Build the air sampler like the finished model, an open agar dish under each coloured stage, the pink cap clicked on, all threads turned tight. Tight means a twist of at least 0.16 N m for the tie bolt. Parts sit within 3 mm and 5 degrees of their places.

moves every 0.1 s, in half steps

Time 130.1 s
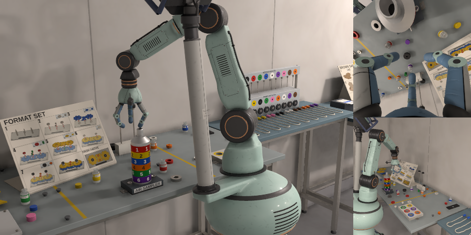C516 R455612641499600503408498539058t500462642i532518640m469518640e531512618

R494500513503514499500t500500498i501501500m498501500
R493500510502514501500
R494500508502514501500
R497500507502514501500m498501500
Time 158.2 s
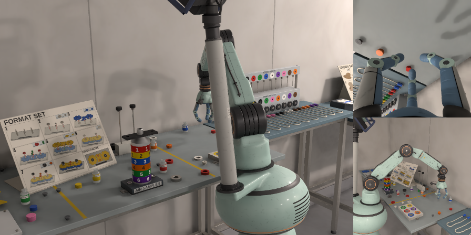C516 R537643759501600503434498575040t500472647i524514646m476514646e545541680

R540548585500488500500
R540552580497488501500
R534548569497488501500
R523534549500488500500
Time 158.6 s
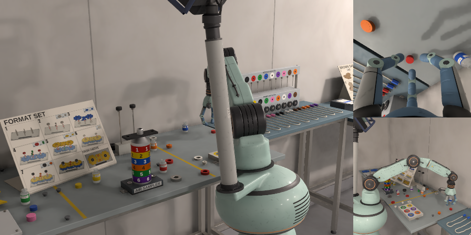C516 R546653776500600500427500569040t500472647i524514646m476514646e550561694

R512520529500490500500
R507510514
R504506506500498500500
R501502503
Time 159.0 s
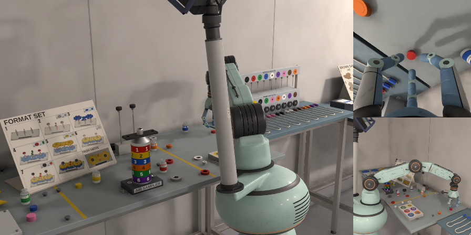C516 R547656780500600499424501565040t500472647i524514646m476514646e552568698

hold
hold
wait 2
R502516496
R501530492t500506500i495497500m504497500
